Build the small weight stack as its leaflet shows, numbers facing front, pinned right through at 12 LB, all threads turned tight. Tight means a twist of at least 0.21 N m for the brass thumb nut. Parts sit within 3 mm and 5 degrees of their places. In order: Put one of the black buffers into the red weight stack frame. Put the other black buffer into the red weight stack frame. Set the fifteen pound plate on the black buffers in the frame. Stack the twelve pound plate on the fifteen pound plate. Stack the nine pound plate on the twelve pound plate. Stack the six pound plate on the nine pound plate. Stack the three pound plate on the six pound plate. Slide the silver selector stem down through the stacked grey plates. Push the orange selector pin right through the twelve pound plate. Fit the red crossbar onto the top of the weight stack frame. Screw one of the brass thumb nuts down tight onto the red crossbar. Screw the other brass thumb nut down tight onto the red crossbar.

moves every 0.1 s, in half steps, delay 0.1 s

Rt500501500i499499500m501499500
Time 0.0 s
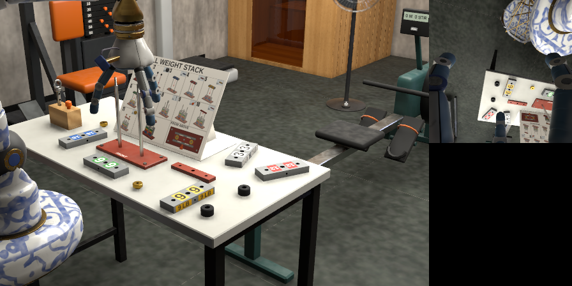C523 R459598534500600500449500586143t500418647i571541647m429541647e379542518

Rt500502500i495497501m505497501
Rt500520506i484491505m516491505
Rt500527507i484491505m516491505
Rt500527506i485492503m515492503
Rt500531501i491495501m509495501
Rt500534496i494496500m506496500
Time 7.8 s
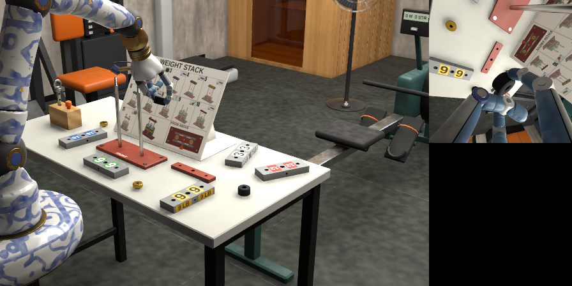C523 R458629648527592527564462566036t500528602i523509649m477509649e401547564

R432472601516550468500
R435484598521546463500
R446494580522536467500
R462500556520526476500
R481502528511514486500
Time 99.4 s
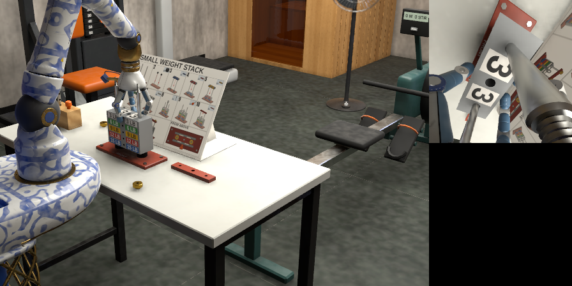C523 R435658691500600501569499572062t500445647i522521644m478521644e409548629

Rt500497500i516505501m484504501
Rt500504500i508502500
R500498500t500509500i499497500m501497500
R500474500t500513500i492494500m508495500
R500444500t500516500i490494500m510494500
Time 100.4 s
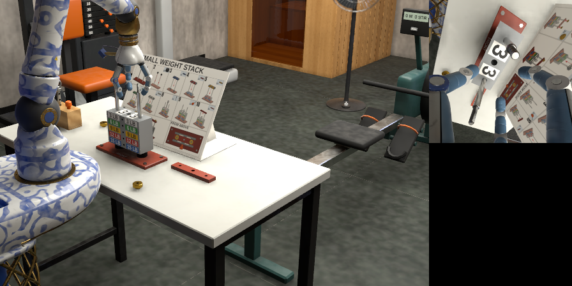C523 R435631691500600501569499572061t500457647i531518647m469518647e400543619

R502428502t500504499i493496498m507496498
R500460502498502500500t500501500i499500500m501500500
R500486500t500503499i497498499m503498499
Rt500513496i487493495m513493495
Rt500502500i500500501m500500501
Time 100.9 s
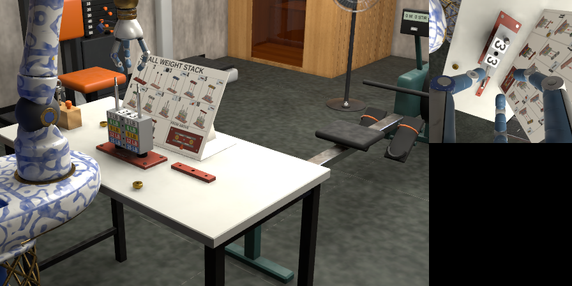C523 R435618691500600500570500572050t500466646i528516646m473516646e399543618

hold
Ri507504503 B500502500
Rt500498501 B500506500
B500512500
B500517500
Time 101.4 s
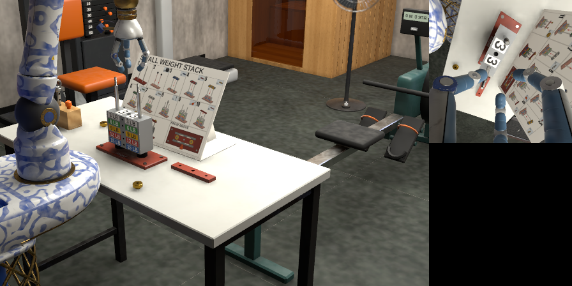C523 R434618692500600500570500572047t500468646i527515647m473516647e397543620

B500522500
B500527500
B500532500
B501537500
B501541500
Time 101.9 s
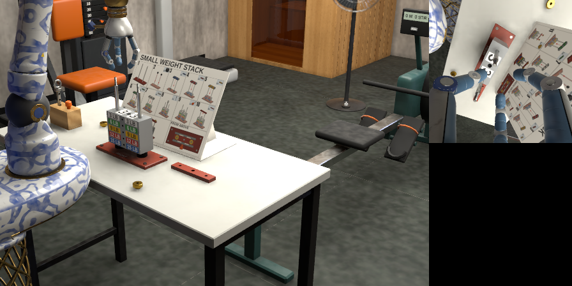C523 R423618701500600500570500572048t500468646i527516647m473516647e386543631

B500544500
B500547500
B500549500
B500551500
B501553500
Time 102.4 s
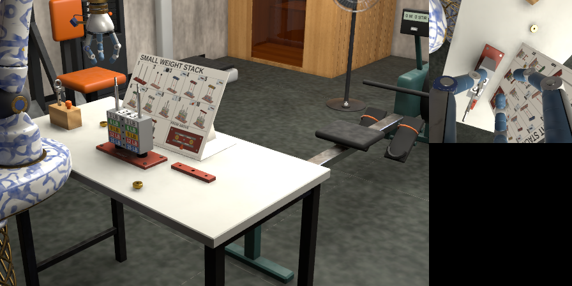C523 R405618719500600500570500572048t500468646i527516647m473516647e367543648

B501554500
B500554500
B500554500
B500553500
B500551500
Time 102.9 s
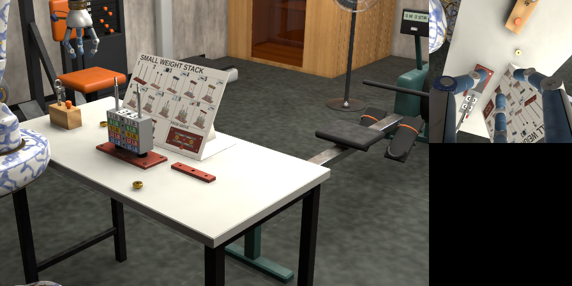C523 R384618739500600500570500572048t500468646i527516647m473516647e346543668

B501549500
B501547500
B500544500
B500540500
B500536500
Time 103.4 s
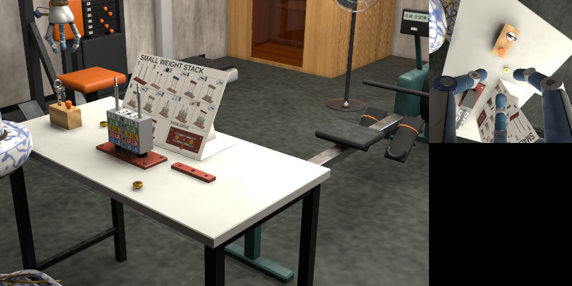C523 R367618755500600500570500572048t500468646i527516647m473516647e331543682

B500531500
B500527500
B500522500
B500517500
B501511500
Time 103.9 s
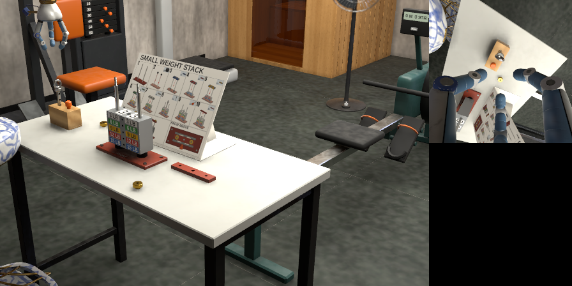C523 R355618766500600500570500572048t500468646i527516647m473516647e319543693

B500506500
hold
hold
hold
hold
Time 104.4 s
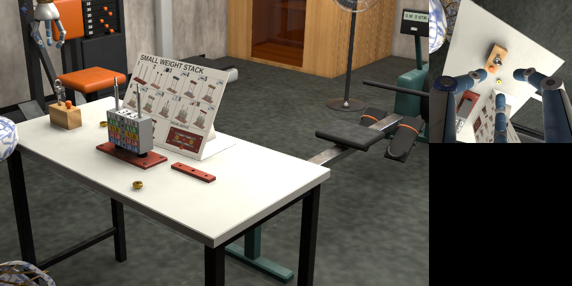C523 R352618768500600500570500572048t500468646i527516647m473516647e316543696

hold
R502510498500520500500
R503522495500542500500
R505532495500560500500
R507538493500574500500
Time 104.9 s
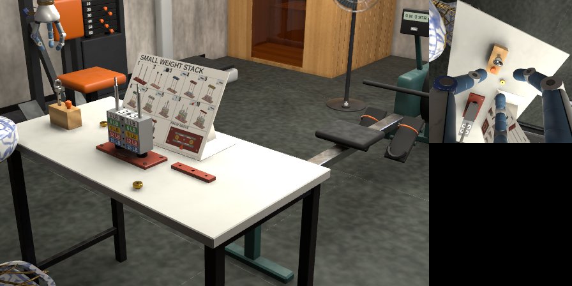C523 R353621767500600500583500556048t500468646i527516647m473516647e317543696

R509542492500580500500
R507542493500582498500
R507542493500584498500
R507542493500584500500
R509540492502580500500
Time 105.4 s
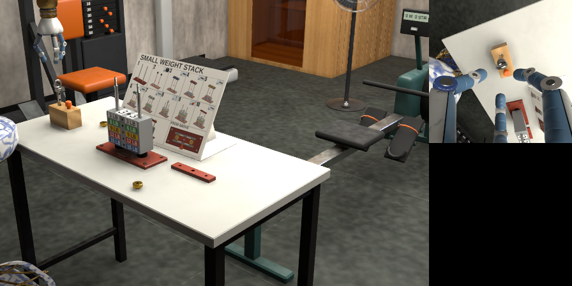C523 R355632765500600500600500490048t500468646i527516647m473516647e318544698

R507538493502576498500
R505530493500560498500
R503522495500542500500
R502512498500522500500
R500502500500508500500
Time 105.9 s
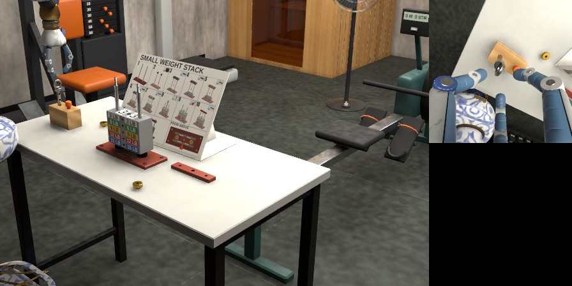C523 R356641764500600500576500435048t500468646i527516647m473516647e319544700

hold
hold
R498518500
R496536501
R498540500500502500500
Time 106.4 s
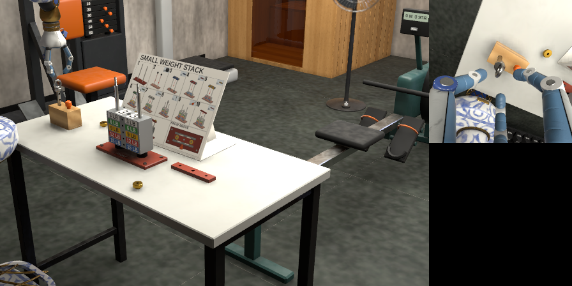C523 R356643764500600500573500432048t500468646i527516647m473516647e319545700

R498538498
R500536498
R500536500
R500534500
R500532500
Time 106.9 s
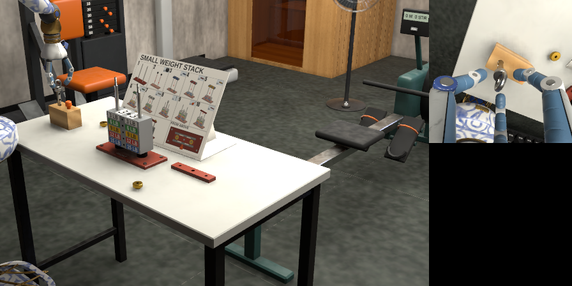C523 R356654764500600500573500431048t500468646i527516647m473516647e322547705

R500520500
R500506500
hold
hold
Rt500503500i497498500m503498500
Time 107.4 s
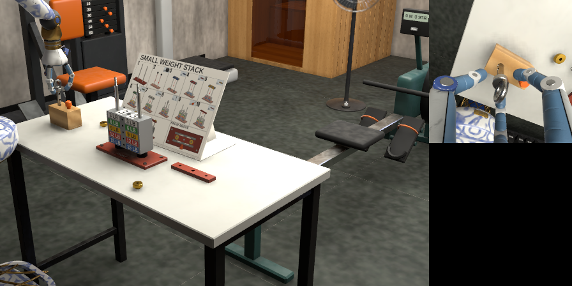C523 R356658764500600500573500431048t500468646i527516647m473516647e323547706

Rt500505500i495497500m505497500
hold
Rt500505500i495497500m505497500
Rt500505500i495497500m505497500
Rt500505500i495497500m505497500
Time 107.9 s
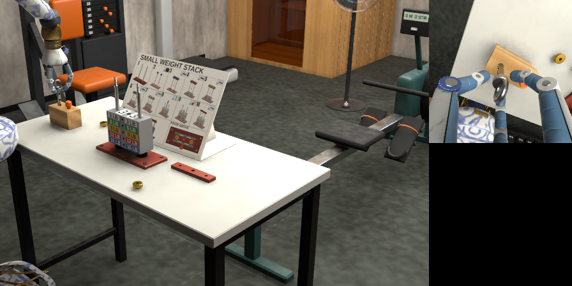C523 R356658764500600500573500431035t500474646i522512647m479512647e323547706

Rt500505500i495497500m505497500
Rt500505500i495497499m505497499
Rt500505500i495497499m505497499
Rt500501500i498499499m502499499
Rt500510495i487492493m513492493
Rt500519490i475486484m525486484
R500494500t500526485i468482476m532482476
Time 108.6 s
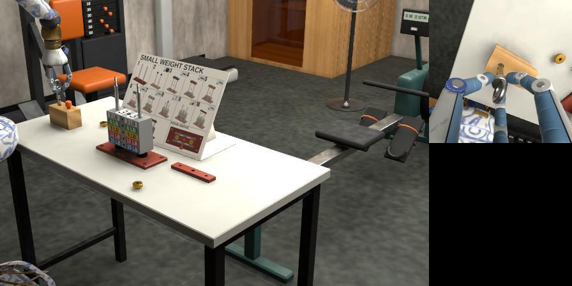C523 R356658764500600500573500431022t500480647i516509647m484509647e323547706

R500468500
R500440500t500524486
R500422500m530483477
R502414500500498500500
R516412499500492500500
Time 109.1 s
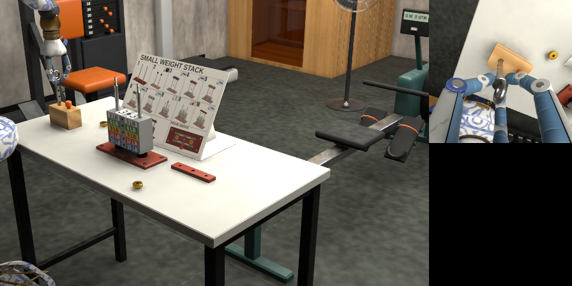C523 R356645764500600500573500431019t500482646i515509646m486508646e319544700

R536414497500486500500
R568424493498474500500
R596434490498462500500
R610444479500454500500
R611454464500452500500
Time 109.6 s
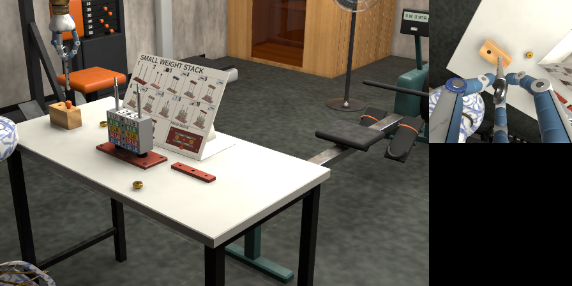C523 R369625762500600500585500447019t500482646i515509646m486508646e321545699

R608468447500452500500
R603482431500452500500
R597492420500454500500
R591496413500456498500
R589498412500454498500
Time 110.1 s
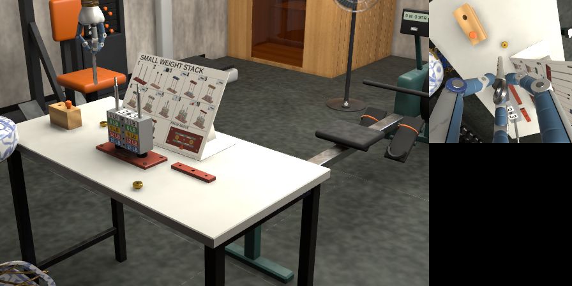C523 R400618744500600500600501493019t500482645i515509646m486508646e335548697

R589500410498454500500
R584500406498454500500
R576500400500452500500
R567500393500450498500
R558502387500450498500e532512457
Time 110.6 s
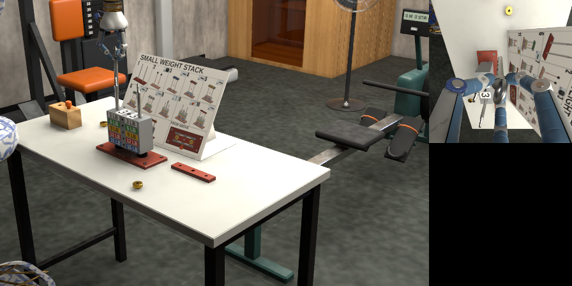C523 R423618718499600500593501536019t500482645i515509646m486509646e347553691

R543504386500450500500e525508452
R531504388500452500500e518506456
R521502410500460498500
R512500437498472498500
R504500469498486500500
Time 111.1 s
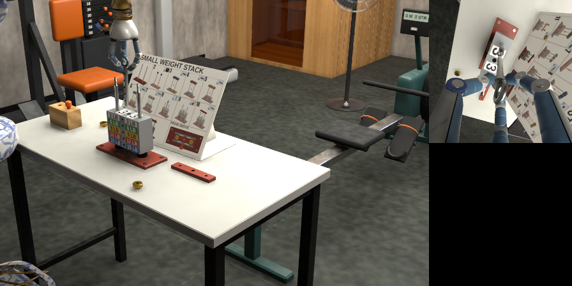C523 R432619690500600500571500571019t500482645i515509646m486509646e351555680

R500500490
hold
hold
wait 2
R498498502
hold
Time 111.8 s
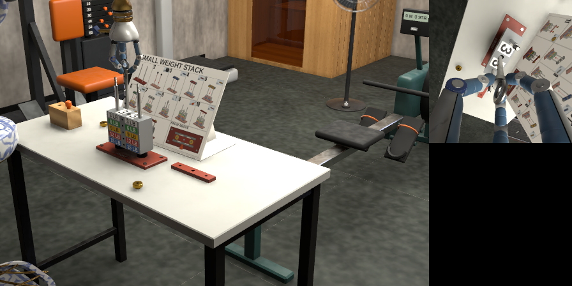C523 R432619687500600499568501573019t500482645i515509646m486509646e351555680

hold
hold
R500512502502504498500
R503522504501508496500
R502524502
R500520500
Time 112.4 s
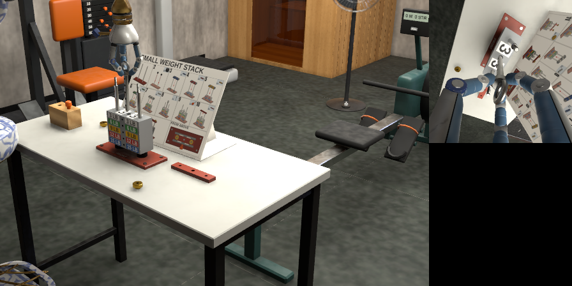C523 R433622688501600500570499571019t500482645i515509646m486509646e351554680

R498520500502500500500
R500522500
R500532500
R500542500
R500548500
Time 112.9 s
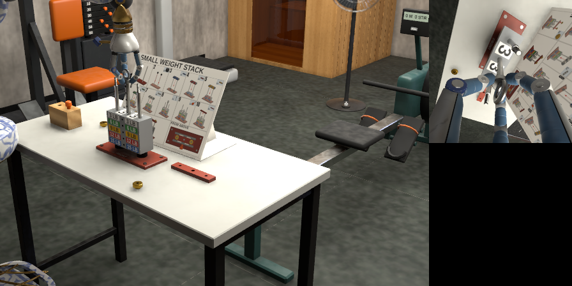C523 R433630688502600501571498571019t500482645i515509646m486509646e352555680

R498548500
R498548500
R498548500
R500548500
R500550500
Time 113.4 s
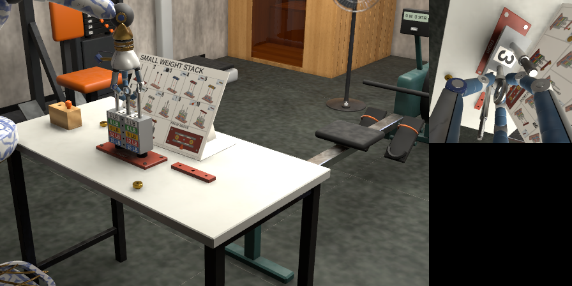C523 R433642688502600501571498571019t500482645i515509646m486509646e354556680

R500546500
R498540500
R498522500
R498506500
hold
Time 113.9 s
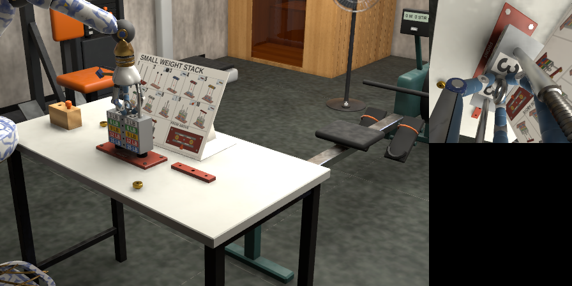C523 R433653688502600501571498571019t500482645i515509646m486508646e357559680

hold
Rt500512494i483490490m517491490
Rt500501500i499500500m501500500
Rt500499500i501500500m499500500
R500504500t500499500i501501500m499501500
Rt500498500i502501500m499501500
Rt500497500i502501500m498501500
